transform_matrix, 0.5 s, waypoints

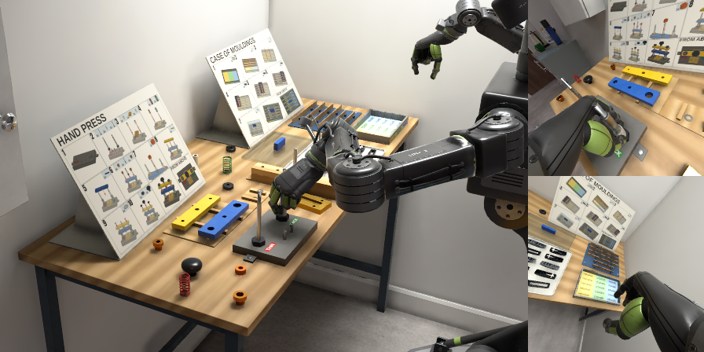R 342 -420 231, 0 1 -100, 94 -34 0, 27, tips 15 18 125, 15 76 126, 7 44 74, -10 40 66, -21 39 60. L 493 250 55, 23 -15 -96, -49 -87 2, 13, tips 16 -31 125, 24 -59 126, 7 -59 125, -10 -43 56, -22 -42 51. Base. Camera -90 1571 828, 39 -81 -43, -90 -44 2
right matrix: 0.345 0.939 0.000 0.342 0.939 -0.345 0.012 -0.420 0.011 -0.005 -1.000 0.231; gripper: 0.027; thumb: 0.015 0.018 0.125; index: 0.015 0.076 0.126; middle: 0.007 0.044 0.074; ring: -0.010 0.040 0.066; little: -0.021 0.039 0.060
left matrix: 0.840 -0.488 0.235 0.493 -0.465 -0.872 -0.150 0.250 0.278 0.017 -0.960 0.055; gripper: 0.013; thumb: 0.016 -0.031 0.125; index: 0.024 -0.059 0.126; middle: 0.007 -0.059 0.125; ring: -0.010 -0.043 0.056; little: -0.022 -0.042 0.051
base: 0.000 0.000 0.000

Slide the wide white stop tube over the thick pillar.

right matrix: 0.345 0.939 -0.001 0.343 0.939 -0.345 0.012 -0.420 0.011 -0.005 -1.000 0.231; thumb: 0.016 0.018 0.125; middle: 0.006 0.044 0.074; ring: -0.010 0.040 0.065; little: -0.021 0.039 0.059
left matrix: 0.841 -0.488 0.234 0.494 -0.464 -0.873 -0.152 0.251 0.279 0.019 -0.960 0.055; gripper: 0.029; thumb: 0.016 -0.021 0.125; index: 0.024 -0.071 0.126; middle: 0.007 -0.070 0.125; ring: -0.010 -0.042 0.058; little: -0.021 -0.041 0.052
